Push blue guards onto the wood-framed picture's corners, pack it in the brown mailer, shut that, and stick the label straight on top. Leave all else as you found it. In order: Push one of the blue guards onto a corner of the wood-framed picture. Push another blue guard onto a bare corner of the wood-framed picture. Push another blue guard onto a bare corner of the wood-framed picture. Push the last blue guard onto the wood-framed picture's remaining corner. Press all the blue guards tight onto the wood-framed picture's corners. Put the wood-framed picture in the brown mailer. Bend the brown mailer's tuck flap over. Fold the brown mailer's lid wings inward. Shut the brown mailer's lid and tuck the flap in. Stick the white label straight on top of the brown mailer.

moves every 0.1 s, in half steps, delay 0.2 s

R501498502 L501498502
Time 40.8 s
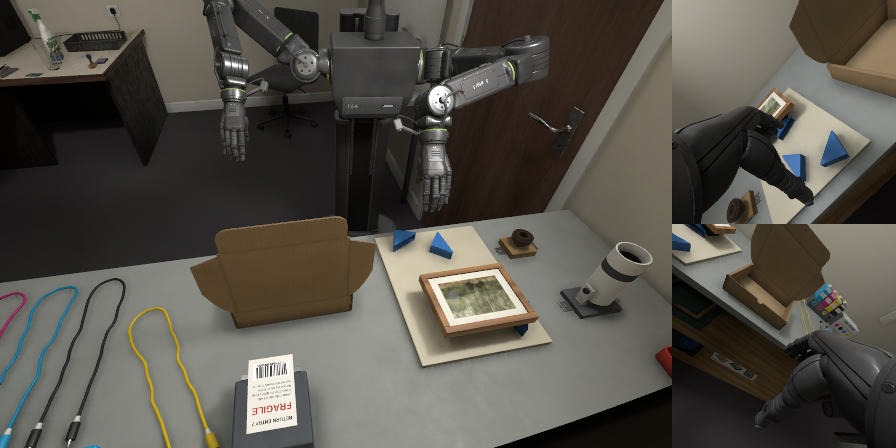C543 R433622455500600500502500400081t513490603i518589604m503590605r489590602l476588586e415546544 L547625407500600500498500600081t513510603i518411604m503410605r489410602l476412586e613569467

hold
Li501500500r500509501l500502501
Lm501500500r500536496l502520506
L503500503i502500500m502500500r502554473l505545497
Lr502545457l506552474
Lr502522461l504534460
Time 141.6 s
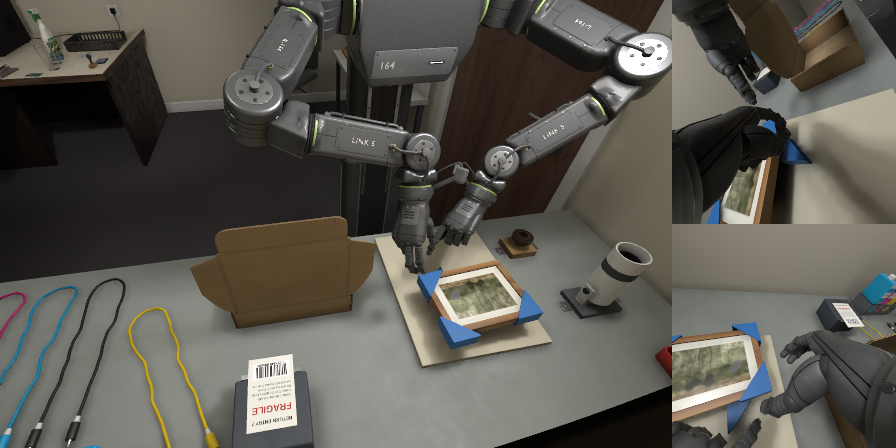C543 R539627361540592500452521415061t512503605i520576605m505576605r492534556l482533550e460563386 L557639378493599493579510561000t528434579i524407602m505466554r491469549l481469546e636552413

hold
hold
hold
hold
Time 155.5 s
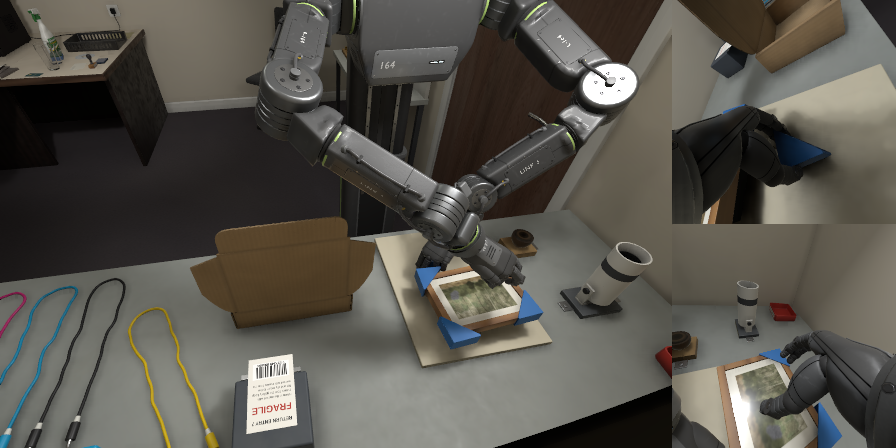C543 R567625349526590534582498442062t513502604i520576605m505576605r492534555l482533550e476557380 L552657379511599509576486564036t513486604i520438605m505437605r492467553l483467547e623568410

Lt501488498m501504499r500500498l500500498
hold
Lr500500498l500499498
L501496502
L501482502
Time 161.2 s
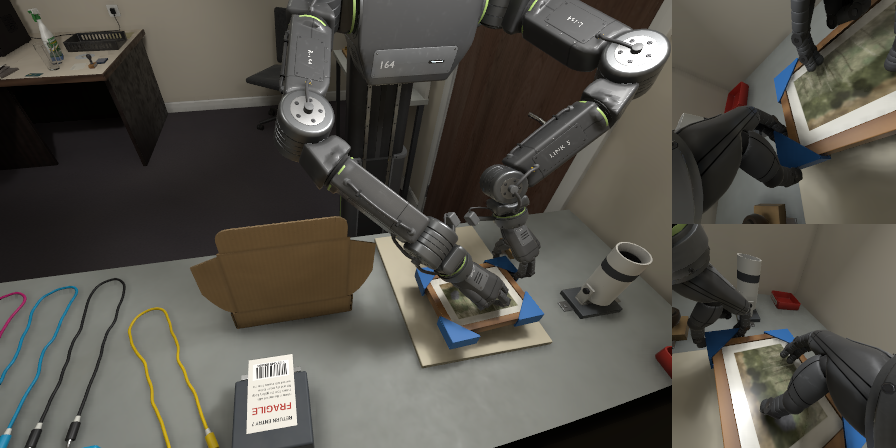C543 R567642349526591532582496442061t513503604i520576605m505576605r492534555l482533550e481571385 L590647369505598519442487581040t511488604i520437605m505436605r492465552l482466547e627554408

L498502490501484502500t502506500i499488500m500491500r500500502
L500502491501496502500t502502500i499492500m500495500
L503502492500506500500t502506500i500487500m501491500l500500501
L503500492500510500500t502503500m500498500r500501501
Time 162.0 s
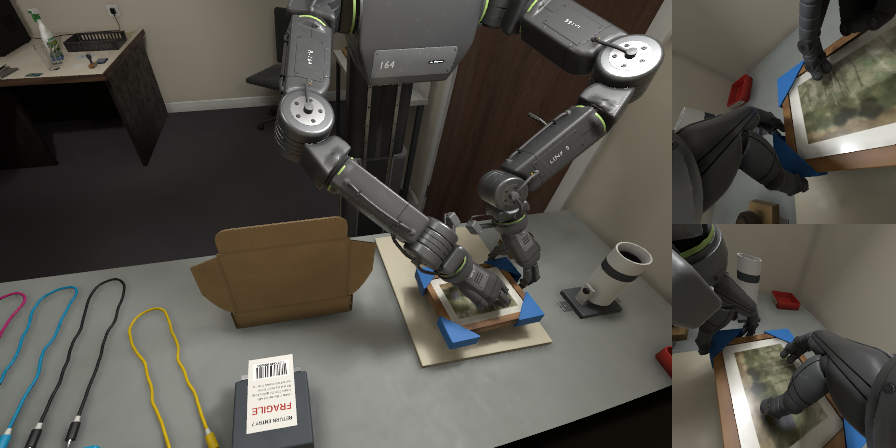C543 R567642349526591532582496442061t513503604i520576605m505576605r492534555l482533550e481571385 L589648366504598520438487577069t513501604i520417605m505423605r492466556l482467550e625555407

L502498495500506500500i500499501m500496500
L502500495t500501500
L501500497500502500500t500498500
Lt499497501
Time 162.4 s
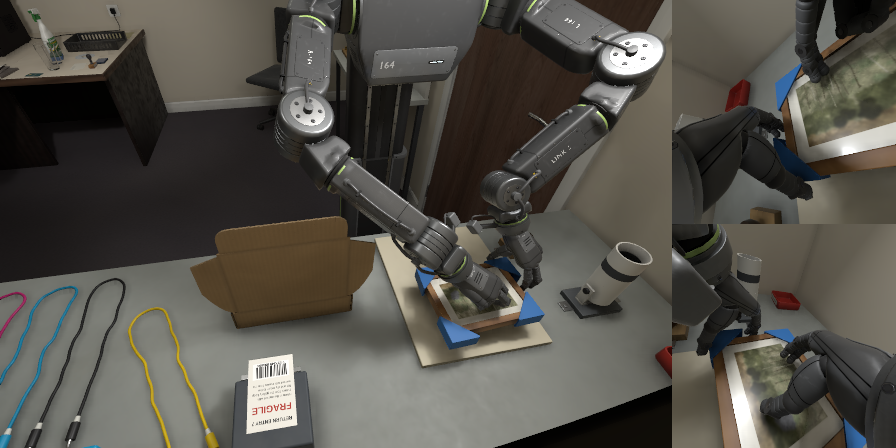C543 R567642349526591532582496442061t513503604i520576605m505576605r492534555l482533550e481571384 L590647365504598519441487580076t514507604i520418606m505419605r492466556l482467550e625555407

Lt499496501
Rm498502501 Lt500496501
Lt500495501
Lt500495501
Lt501495501
L503500501499498503500t501496501i500499500m500498500
L509500505496490506500t501496501
L515498509493480514500t501495501m500499500
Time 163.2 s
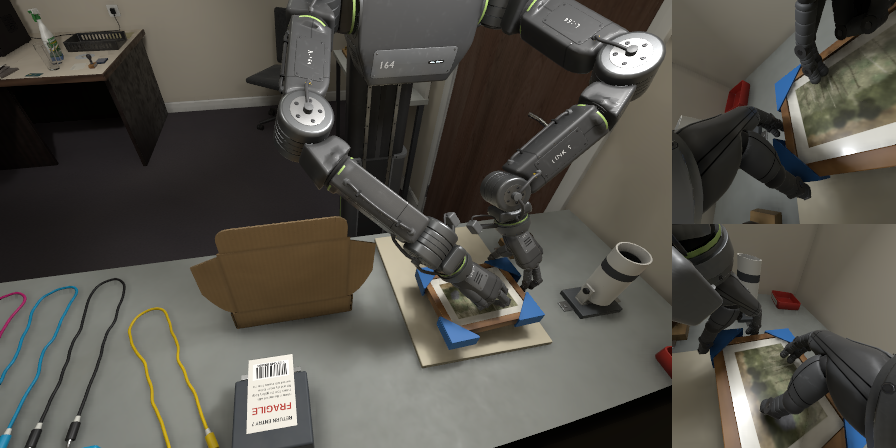C543 R567642349526591532582496442061t513503604i520576605m505576605r492534555l482533550e481571385 L590647365504598519441487580075t512505604i520418606m505418605r492466556l482467550e625555407

L518498512488470518500
L519498514486466519500t500498501i500501500m500503500
L515500515486472519500t501500500i500504500m500504500
L509498516486480519500t500501500m500505500
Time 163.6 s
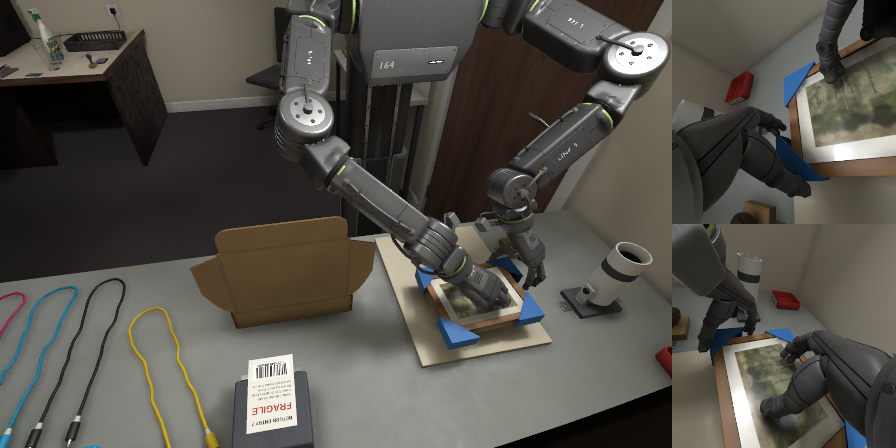C543 R567642349526591532582496442061t513503604i520576605m505576605r492534555l482533550e481571385 L592647367493599513431486571074t513504605i520417606m505417605r492466556l482467550e631556410

L505500515486486519500t500501500m500505500
L503498516485486520500i500505500m500505500
L503498516484486518500i500508500m500505500e528506525
Rm498502502 L504498518484482518500t500501500i500510500m500505500e526506524
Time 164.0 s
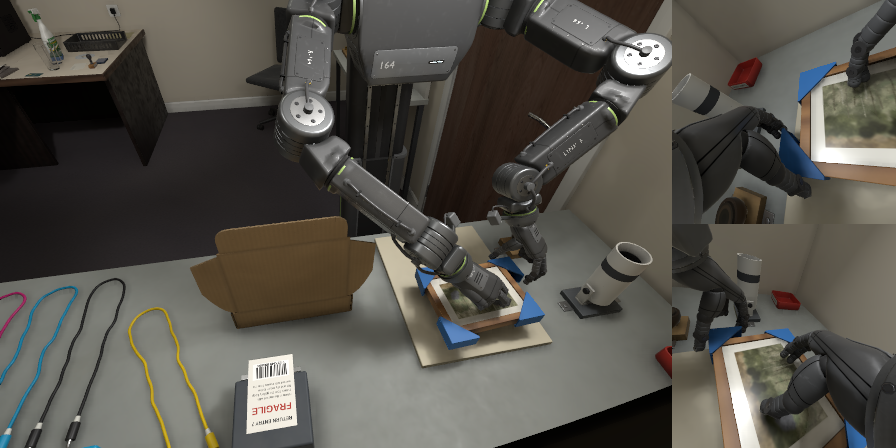C543 R567642349526591532582497442061t513503604i520576605m505576605r492534555l482533550e481571385 L592647369481598504426483565071t512506605i520422606m505424605r492466556l482467550e636557415

L504500518484482518500i500508500m500505500
L501500517484482518500i500503500m500505500
L502500514484484518500i500504500m500505500
L501500513485488515500m500505500
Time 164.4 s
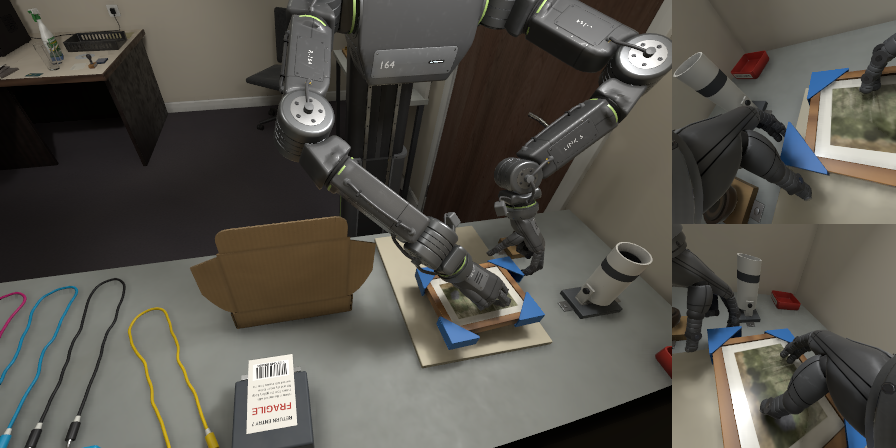C543 R567642349526591532582496442061t513503604i520576605m505576605r492534555l482533550e481571385 L593647371471595491421481558063t512506605i520432606m505430605r492466556l482467550e641558419

L492500501490494511500t500495501i500502499m500501499r500500499l500500499e510520518
L482500493t500498500i500501500m500502500r499500500l500499500e494516501
L476500489t500493500
L476500489t500491499l500500501
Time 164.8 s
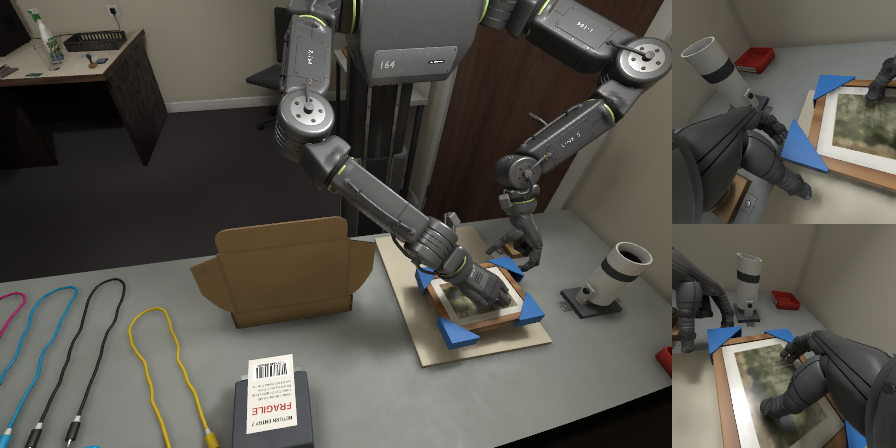C543 R567642349526591532582496442061t513503604i520576605m505576605r492534555l482533550e481571384 L591647372465592483419479555057t513503605i520434605m505433605r492466555l482467550e643561423

L479500492t500490500
L481500495t500490500r501500500
Rm498503501 L485500496t501500500i500503499m500501500
L491500493t501497500i500506499m500503499r500500498l501500498
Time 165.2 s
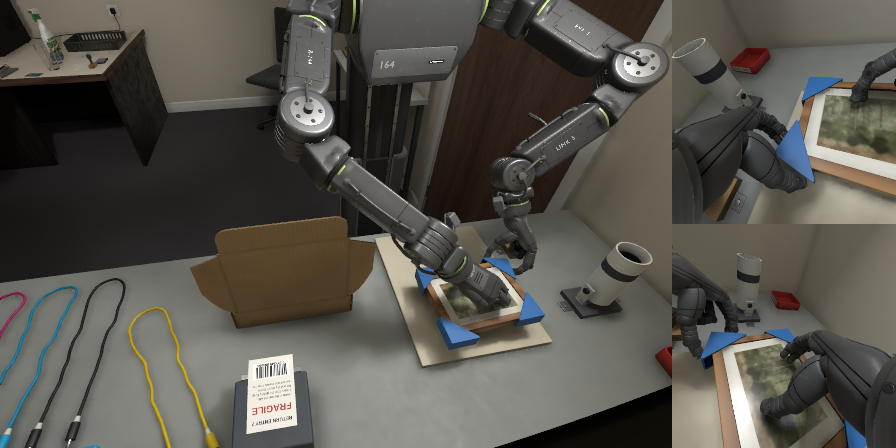C543 R567642349527591532582496442061t513503604i520576605m505576605r492534555l482533550e481571385 L588647370465592483419479555048t512495605i519434606m505434605r491466556l482467550e641563421

L494500492t502499500i501506499
L499500492t500495500i500505500m500504500r500500497
Lm500503500l500500498
Lt500496500m500503500r500500498
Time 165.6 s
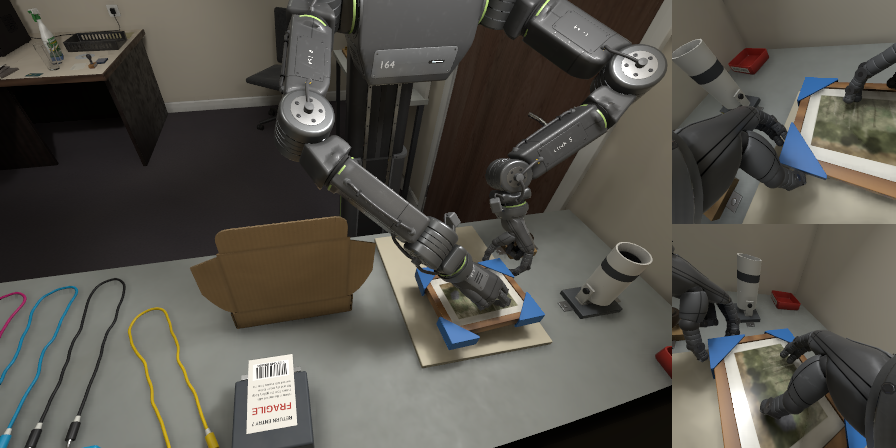C543 R567642349526591532582496442061t513503604i520576605m505576605r492534555l482533550e481571385 L587647369465592483419479555043t513492605i519437605m505438605r491466554l482467549e640563420

L500498504r500500498l500500498
L502498510
L502500510500500500500t501498500r500499498l500499498
L503500507t501497500i501506499m500503500
Lr500499500l500499500
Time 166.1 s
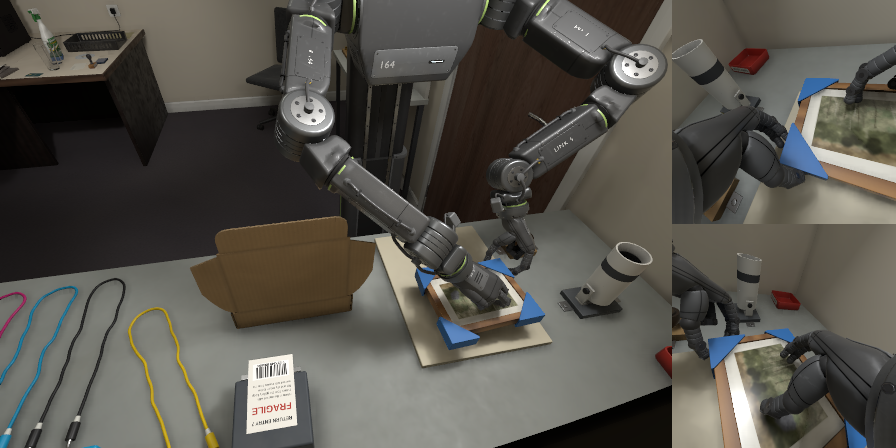C543 R567642349526591532582496442061t513503604i520576605m505576605r492534555l482533550e481571385 L587647370465592483419479555038t513490605i519438605m505440605r492467551l482467546e640563421

Lt500498500
Rm498503501 Lt500499500i500503500r500500502l501500502
Lt500500499r500500502
Lm500499500r500500502
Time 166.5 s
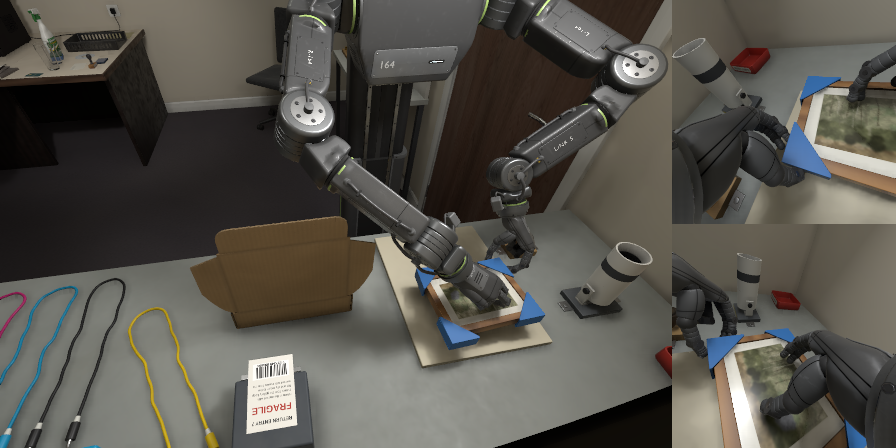C543 R567642349526591532582497442061t513503604i520576605m505576605r492534555l482533550e481571385 L588647371465592483419479555034t513489604i520441605m505443605r492466552l482466547e641563421

L499500498t500501500l500501501
Lr500500501l500501501
Li500502500r500500501
Ll500500501
Lr500500501
hold
Rm499504502
R497502503
R497488503
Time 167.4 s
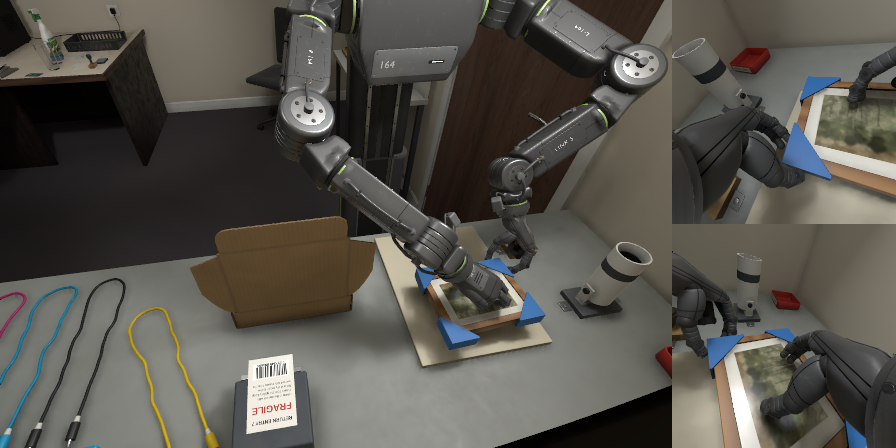C543 R567642349526591532582497442061t513503604i520576605m505576605r492534555l482533550e481571385 L588647370465592483419479555036t513490605i520442606m505442605r492466554l482467549e641563421

R495472498501498506500t500504500i500497500m500499500
R489454485494496511500t500509501i500495501m500495499r500500498l500500498e499446478 L498500501
R476452465484494522500t500508501l501500498
R459468441470490537500t500502500i500497500m500499499r500500501l501500500
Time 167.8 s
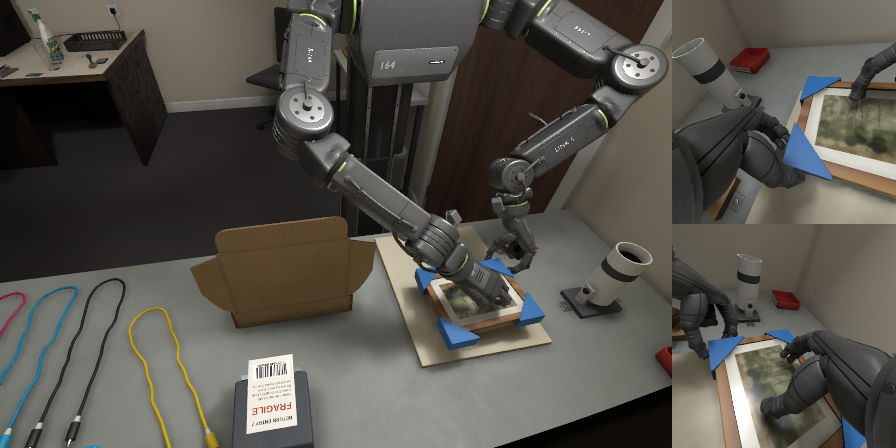C543 R566639348523592532582499443057t513506604i520574605m505576606r492534555l482533550e480566383 L588647370465592483419479555036t513490605i520443606m505442605r492466554l482467549e641563421

R446484421462486549500t500503500i500497500m500496500
R438494407457484556500t499503500i500497500m500495500
R439502409457484556500i500495500l500500501
R445510419459484551500m500495500
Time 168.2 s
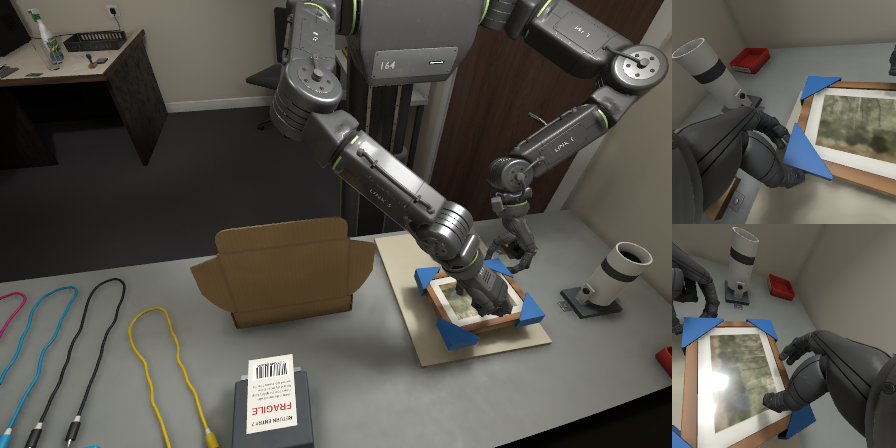C543 R558635335498599514585509449047t513511605i520570606m505571605r492534556l483533550e484555379 L588647370465592483419479555036t513490605i520443606m505442605r492466554l482467549e641563421

R459512441469488540500t500503500i500499500m500498500r500500499e543506503
R478508468482492523500t501506499i500498500m500497500r500500498l500500498
Rt500501500m500499500r500500499l500500499
Rt500498500i500499500r500500501l500500501
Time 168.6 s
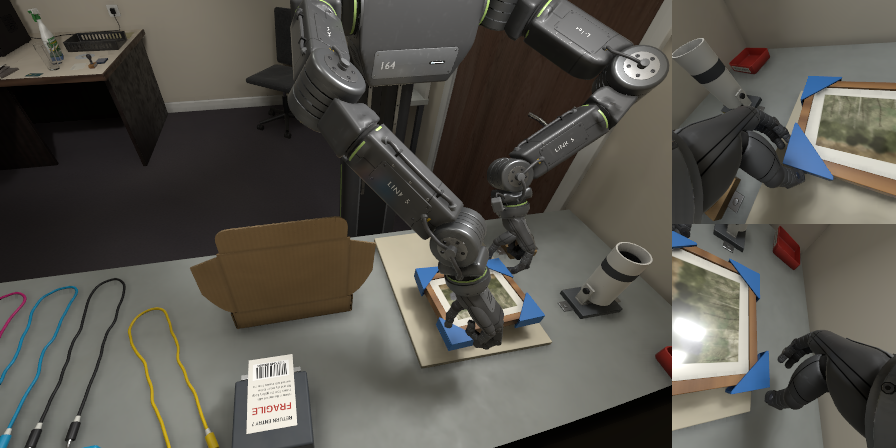C543 R549637323473596493585520452039t513515605i520566606m505567605r492534555l482533550e491554379 L588647370465592483419479555036t513490605i520443606m505442605r492466554l482467549e641563421

Rr500500501l500500501
Rt500498500
R497508503
R494522502
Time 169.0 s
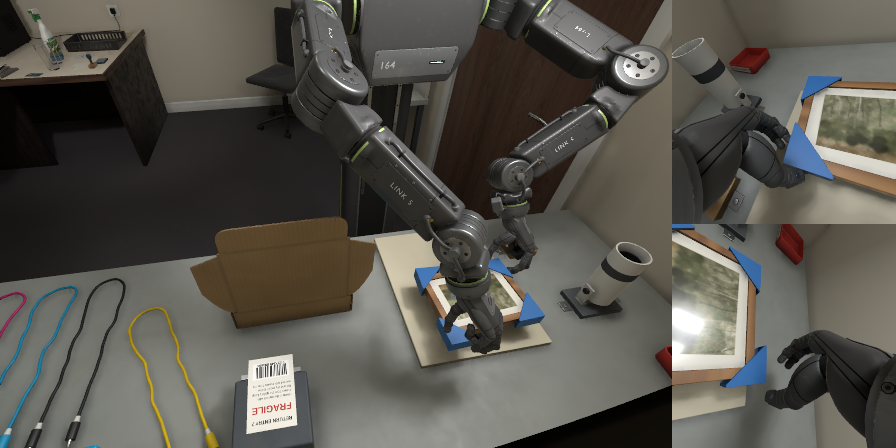C543 R549637322472596492585521453040t512513605i520565606m505566605r492534555l482533550e492554379 L588647370465592483419479555036t513490605i520443606m505442605r492466554l482467549e641563421

R494538501 Lt500498500i500502500m500501501
R493548499498500501500 Li500492500m500493501
R494548502 Li500501500m500501501
R498536510 Li500494500m500494500
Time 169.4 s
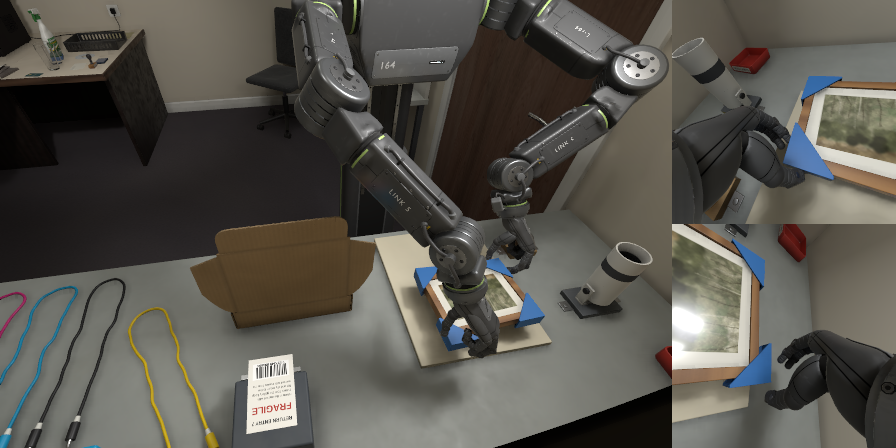C543 R548642322472596492585521453040t512513605i520565606m505566605r492534555l482533550e493559380 L588647370465592483419479555035t513490605i520442606m505441605r492466554l482467549e641563421

R502522519 Lt500498500i500495500m500496500r500500501l500500501
R504510524
R505502526
R505498526e490498498
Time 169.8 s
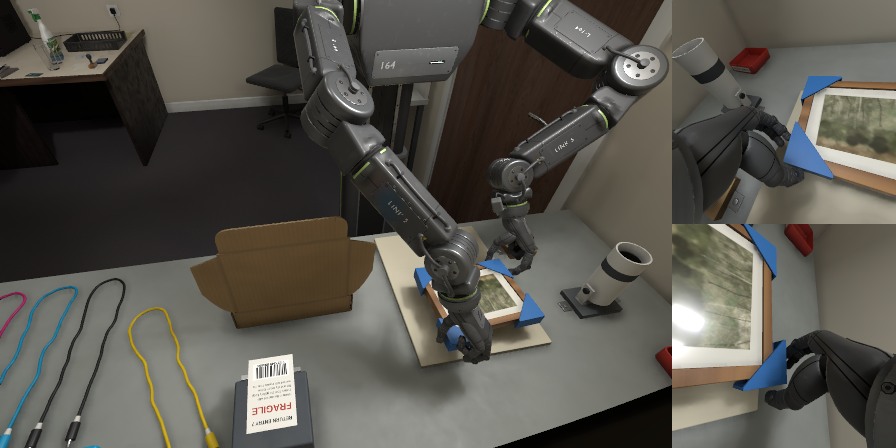C543 R549648324472596491585521452040t512513605i520565606m505566605r492534555l482533550e494562381 L588647370465592483419479555040t513488605i520435606m505436606r492466555l482467550e641563421

R505498526e490502498
R505498522 L499498498
R505498517
R503498512 L498498496
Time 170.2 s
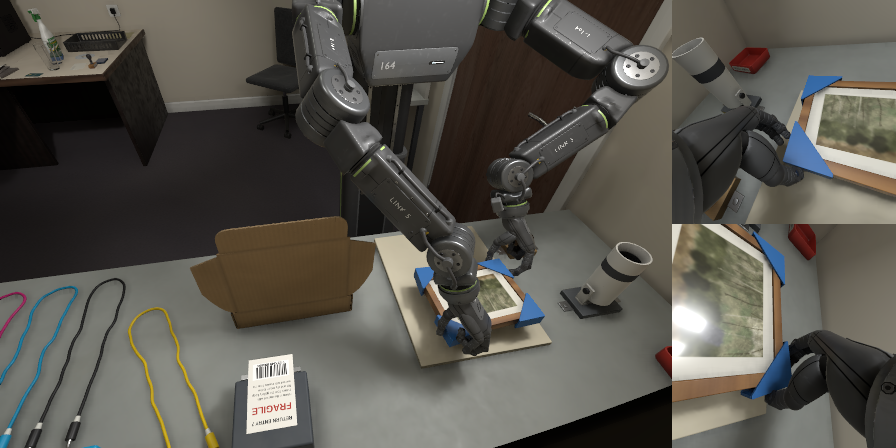C543 R550648328472596491585521452040t512513605i520565606m505566605r492534555l482533550e493561381 L588647370465592483419479555041t513488605i520434606m505435606r492466555l482467550e641563421

R501498508
R501498506 Lt501498500
hold
hold
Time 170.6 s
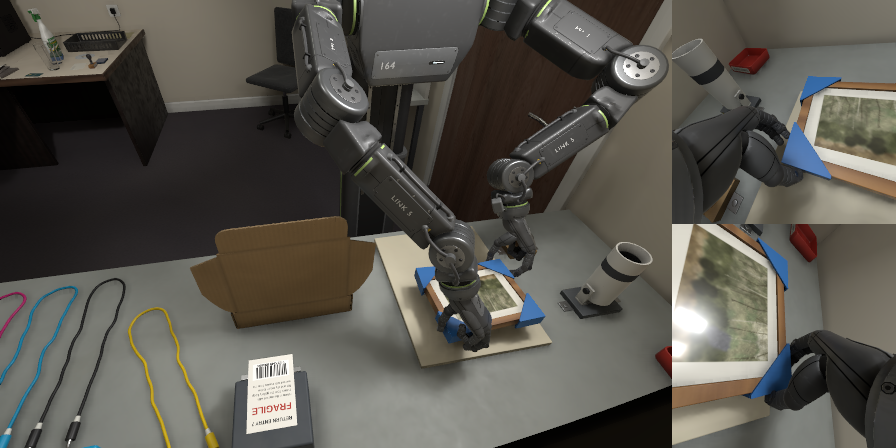C543 R550648329472596491585521452041t512513605i520566606m505566605r492534555l482533550e492560381 L587647369465592483419479555041t512488605i520434606m505435606r492466555l482467550e640563421

hold
R495496498 L503494507t502499500
R490488491499502498500i501499499 L507484510499504498500
R486460497500512496500 L508456503499516494500e515462500
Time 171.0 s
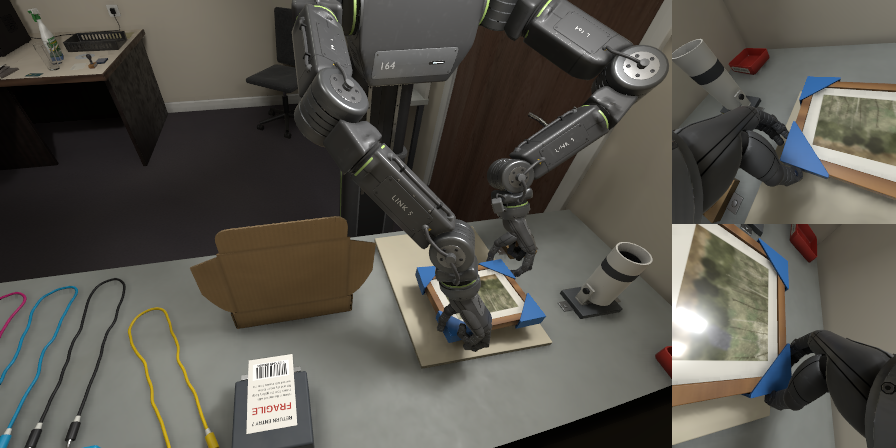C543 R550648329472596491585521452041t512513605i520566606m505566605r492534555l482533550e492560381 L588647370465592483419479555040t512487605i520434606m505435606r492466555l482467550e641563421

R484432509502524490500 L505434487502530488500
R483432525504540485500 L502438471504544483500t499501500
R480452539505552481500i500501501 L504462459505554481500
R480476548506560478500 L503484453506560478500e485460476
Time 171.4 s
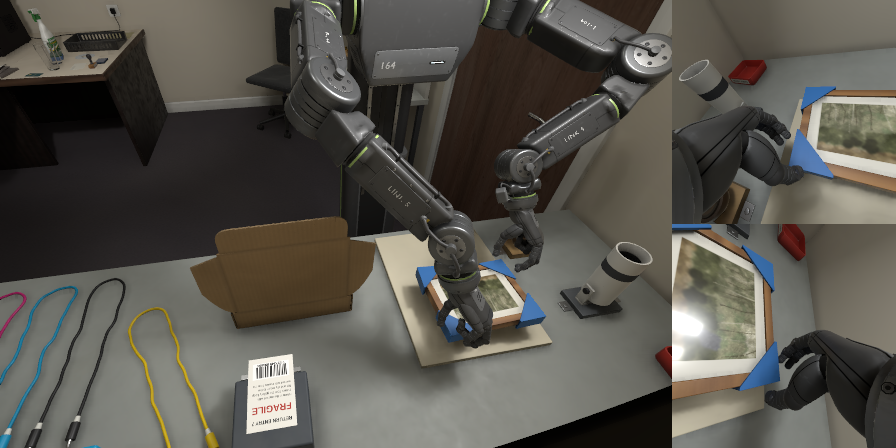C543 R548639329476597496580517443040t512513605i520565605m505566605r492534555l482533550e486554379 L589638368468594489427483567039t513486605i520434606m505435606r492466555l482467550e643555420

R479490553507564475500 L504494450505564476500e479462472
R480496554509566474500 L504496450504564474500
R478500555509566474500 L504496450503564477500e476480475
R478498555507566475500 L503496451503564477500e478486479
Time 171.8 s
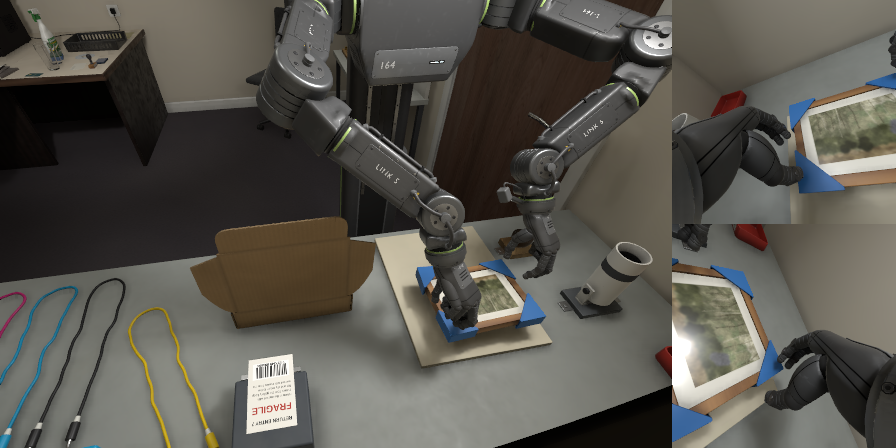C543 R545637338490599506556511418041t512513605i520566606m505566605r492534555l482533550e476552379 L590637360479598502455489588040t512487605i520434606m505435606r492466555l482467550e640549416

R479500557507568475500e459528516 L503498453503564477500e475490478
R479498557507568475500e463528516 L503498453505564476500e473496479
R479500557507568475500 L503498453505564476500e474506481
R478500555507566477500 L503498453503564477500e472506480
